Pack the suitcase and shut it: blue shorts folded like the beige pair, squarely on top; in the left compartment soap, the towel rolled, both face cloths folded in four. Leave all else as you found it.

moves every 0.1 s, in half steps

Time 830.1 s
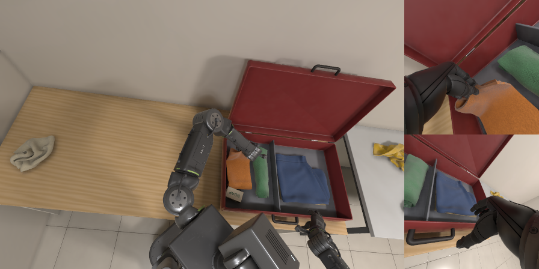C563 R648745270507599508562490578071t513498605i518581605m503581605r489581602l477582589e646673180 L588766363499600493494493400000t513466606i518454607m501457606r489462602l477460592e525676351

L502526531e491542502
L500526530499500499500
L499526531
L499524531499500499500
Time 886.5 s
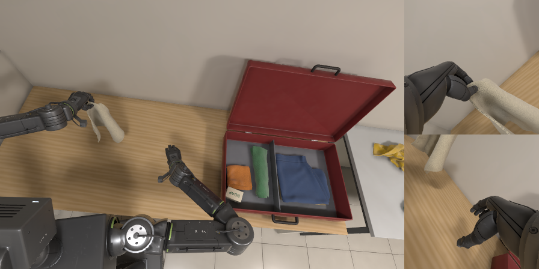C563 R489741337493597522471477593066t513500605i518578605m503579605r489580602l477580590e550687252 L406695374507594533481534408000t515461601i513449605m503452605r489456602l477455592e332654301

hold
hold
hold
hold
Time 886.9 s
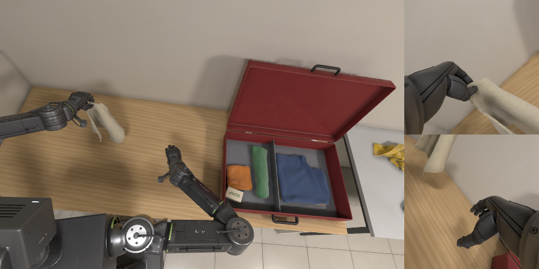C563 R489741337493597522471477593066t513500605i518578605m503579605r489580602l477580590e550687252 L406695374507594533481534408000t515461601i513449605m503452605r489456602l477455592e332654301

hold
hold
hold
hold
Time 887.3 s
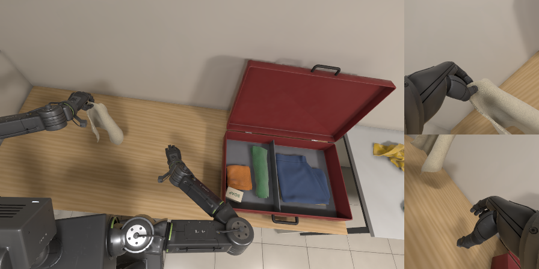C563 R489741337493597522471477593066t513500605i518578605m503579605r489580602l477580590e550687252 L406695374507594533481534408000t515461601i513449605m503452605r489456602l477455592e332654301

hold
hold
hold
hold
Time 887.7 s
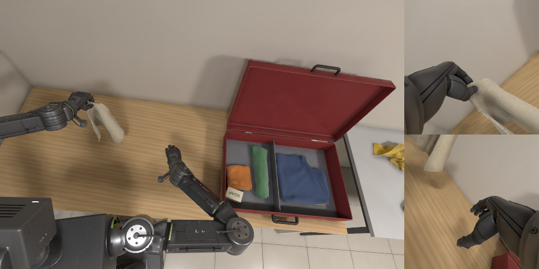C563 R489741337493597522471477593066t513500605i518578605m503579605r489580602l477580590e550687252 L406695374507594533481534408000t515461601i513449605m503452605r489456602l477455592e332654301

hold
hold
hold
hold
